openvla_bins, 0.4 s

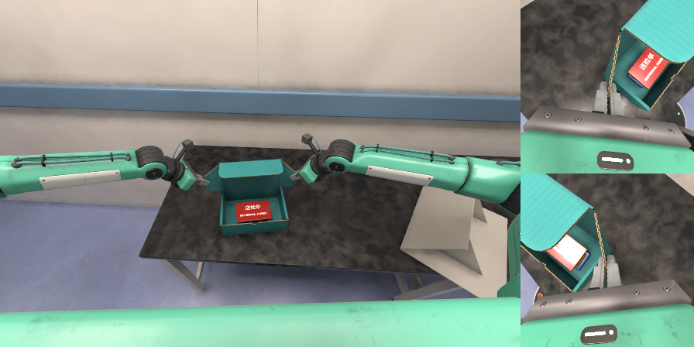R 125 10 708, -45 28 85, 61 -59 52, 3. L -198 29 693, 45 28 85, 61 60 -52, 3. Base. Head -1 49. Camera 728, 0 -66 -75

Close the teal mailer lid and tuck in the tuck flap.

109 138 118 129 195 202 7 145 138 119 128 65 54 7 128 128 128 128 128
